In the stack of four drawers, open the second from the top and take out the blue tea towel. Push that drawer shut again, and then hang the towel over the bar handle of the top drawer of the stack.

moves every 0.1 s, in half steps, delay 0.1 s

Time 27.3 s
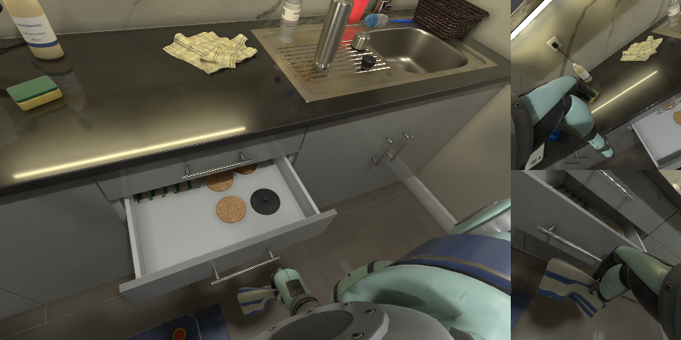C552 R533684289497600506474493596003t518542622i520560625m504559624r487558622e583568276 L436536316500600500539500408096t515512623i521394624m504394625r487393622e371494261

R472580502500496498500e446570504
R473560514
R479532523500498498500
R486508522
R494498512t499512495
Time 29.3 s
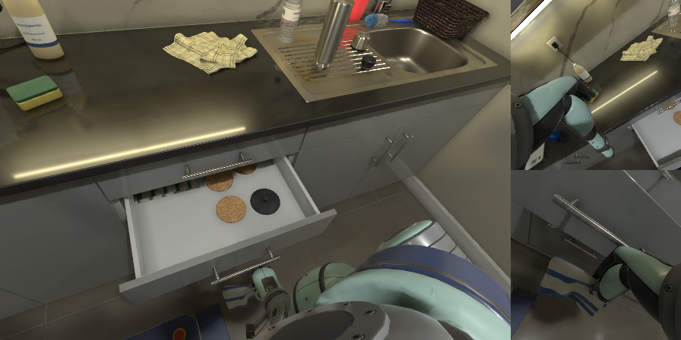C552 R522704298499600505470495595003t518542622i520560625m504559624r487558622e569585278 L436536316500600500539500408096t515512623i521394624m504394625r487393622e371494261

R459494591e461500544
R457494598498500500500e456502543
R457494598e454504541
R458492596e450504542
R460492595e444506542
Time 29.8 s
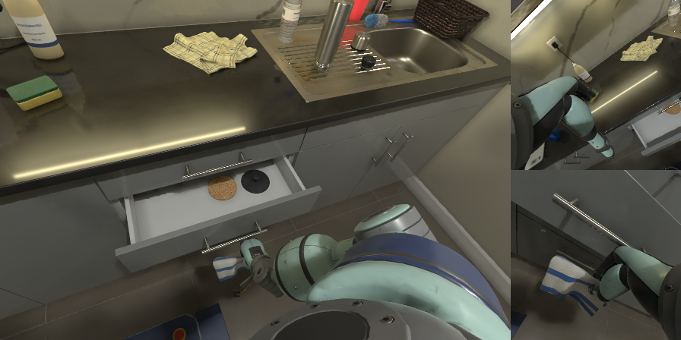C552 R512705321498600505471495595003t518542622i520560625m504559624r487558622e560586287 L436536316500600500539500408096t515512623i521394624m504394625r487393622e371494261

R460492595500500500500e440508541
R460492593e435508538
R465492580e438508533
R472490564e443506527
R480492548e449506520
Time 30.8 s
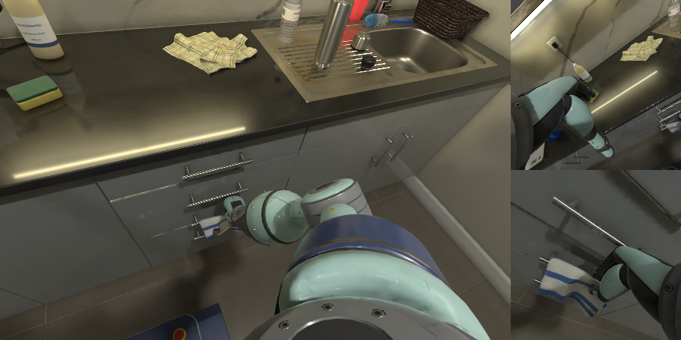C552 R499704353499600505471495595003t518542622i520560625m504559624r487558622e544587297 L436536316500600500539500408096t515512623i521394624m504394625r487393622e371494261

hold
Rt498506498i500494498m501499500
Rt498502500i500496500m501501501
Ri500496499
Rt498503499m500499500r500498500
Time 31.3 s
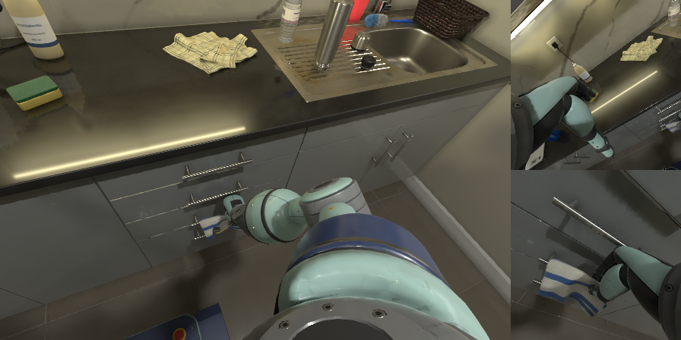C552 R499704352499600505471495595005t517540623i520560625m504560624r487557622e544587297 L436536316500600500539500408096t515512623i521394624m504394625r487393622e371494261

R501498496t499505499i500495499
Rt499505498r500498500
hold
Rm500498500r500498500
hold
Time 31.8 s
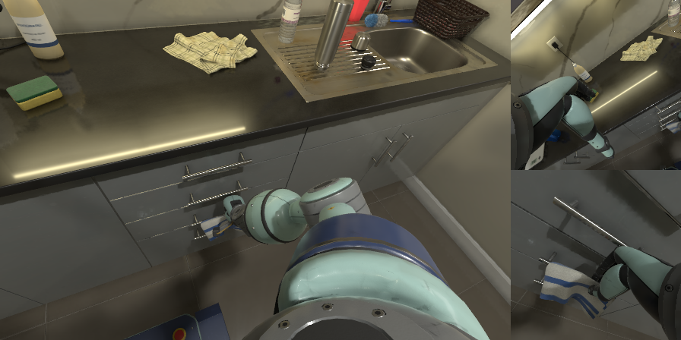C552 R499704352499600505470495595004t517540623i520559626m504559624r487556622e544587297 L436536316500600500539500408096t515512623i521394624m504394625r487393622e371494261

hold
hold
hold
hold
R509490475507498503500
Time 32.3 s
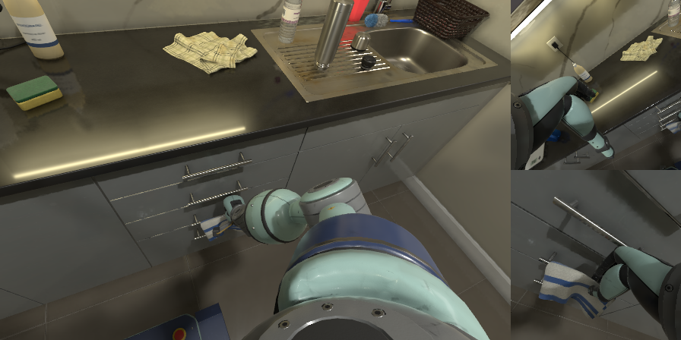C552 R499704352499600505471495595004t517540623i520559625m504558625r487555622e544587297 L436536316500600500539500408096t515512623i521394624m504394625r487393622e371494261

R517478451513496505500t499510497i500493498m500498499
R527464430522492505500t500514495i500491497m500497499e561496470
R528450424528490508500t500518493i500489496m500496498e564490467
R522440435532488513500t501521491i500486495m500495498e558486468
R514434454530488516500t501524489i499484493m500494497r501498499
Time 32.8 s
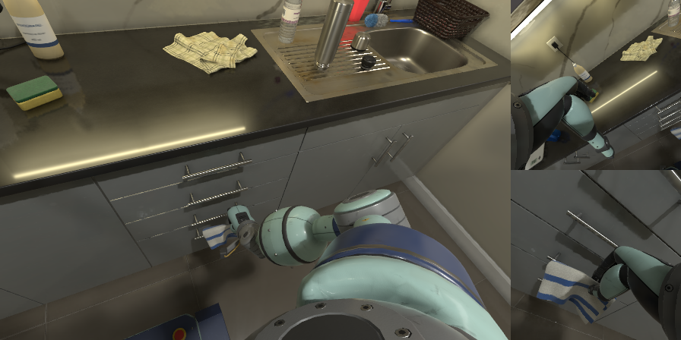C552 R504695338492597522466476591003t517541623i521559626m504558624r487555622e562584288 L436536316500600500539500408096t515512623i521394624m504394625r487393622e371494261

R508430472530488516500t501527487i499482493m500493497
R506426482530488516500t502529485i499480492m501492497
R505424487530486516500
R506422488531486518500i499479491m501491496
R506424488533488517500t501529485e515482501
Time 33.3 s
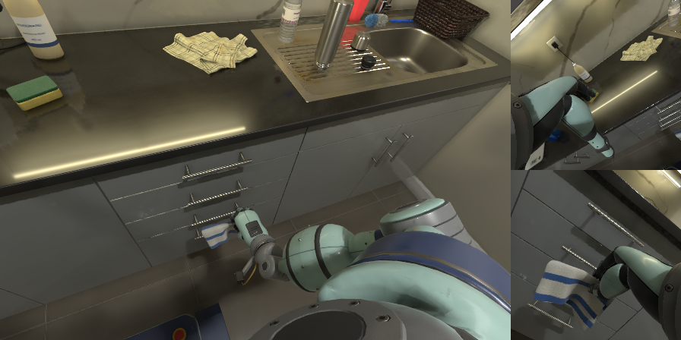C552 R505675333475585546462448576002t518542623i521560626m505557625r488555622e573577283 L436536316500600500539500408096t515512623i521394624m504394625r487393622e371494261

R506424488532488515500
R504424491530488516500r500497500
R504424489531488518500
R504426489531488518500
R504426489530488516500
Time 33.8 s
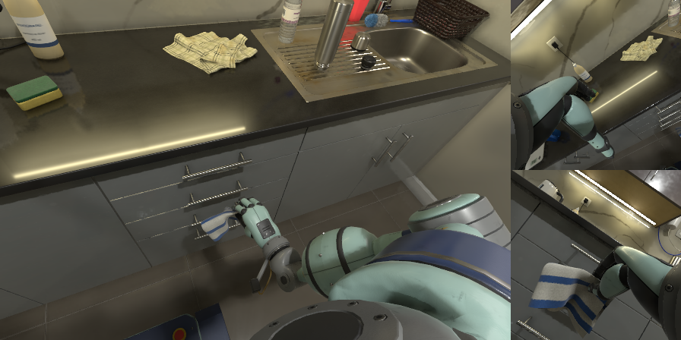C552 R505654331457565563465424554001t519543623i522560626m505558625r487555623e578571281 L436536316500600500539500408096t515512623i521394624m504394625r487393622e371494261

R504426491532486515500
R504428491530488516500
R504426491531488518500
R502426491531488518500
R501424496530488516500
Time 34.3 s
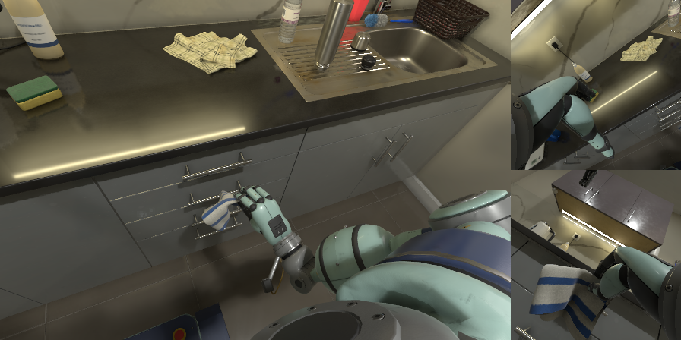C552 R506633329442538572473407526001t519543623i522561626m505558625r487554623e582566280 L436536316500600500539500408096t515512623i521394624m504394625r487393622e371494261

R498424502528488514500
R493438514518492508500i498477490
R488456521t500525488i498479492m500491496
R493474516502500502500t498517492i498484494m500494497e491494516
Rt497511496i498487496m500495498
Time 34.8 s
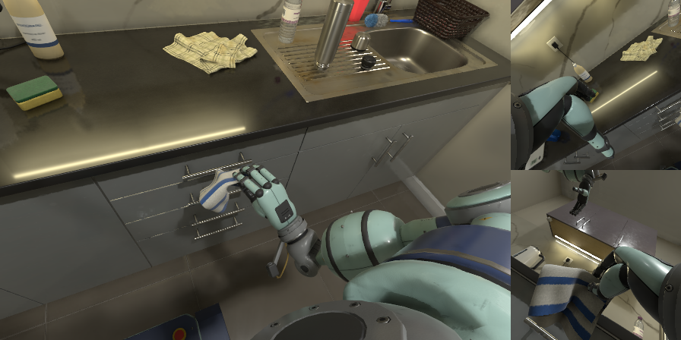C552 R504616333435521573479403509001t520544623i522561627m504558625r487554623e583561282 L436536316500600500539500408096t515512623i521394624m504394625r487393622e371494261

hold
Rr500498499
hold
Rt498514495
R500500498
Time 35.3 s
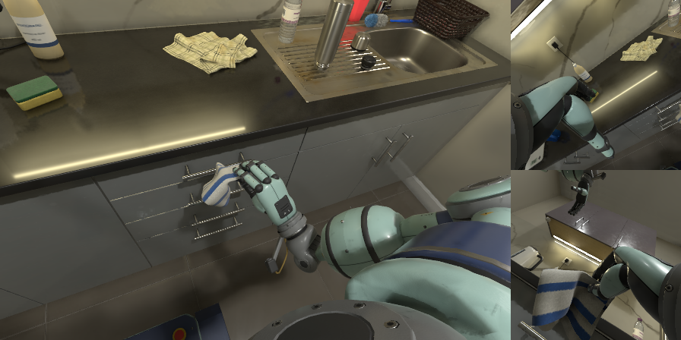C552 R504616333435521573479403509002t518541624i521560626m504557625r487553622e583561282 L436536316500600500539500408096t515512623i521394624m504394625r487393622e371494261

hold
Rr500498499
hold
hold
hold
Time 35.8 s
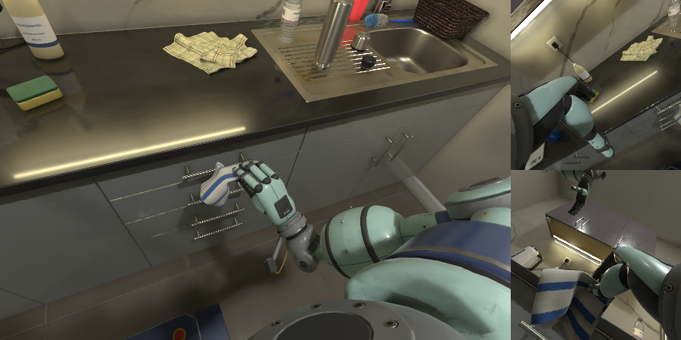C552 R504616333435521573479403509002t518542624i521560626m504557625r487553622e583561282 L436536316500600500539500408096t515512623i521394624m504394625r487393622e371494261

hold
hold
hold
hold
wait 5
R495498513
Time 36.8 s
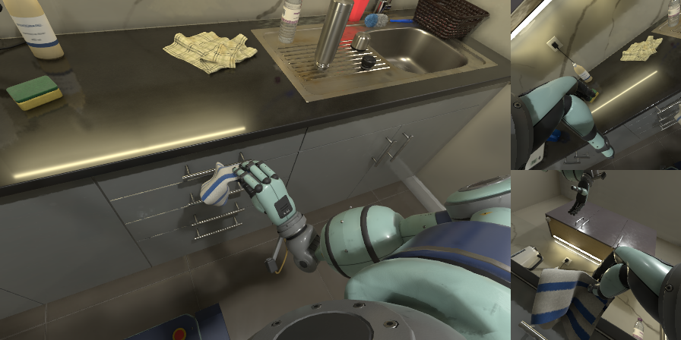C552 R504616333435521573479403509002t518542624i521560626m504557625r487553622e583561282 L436536316500600500539500408096t515512623i521394624m504394625r487393622e371494261

R488498529
R484498547
R482498557
R479498560
R480498558t499516494i499487495m500495498
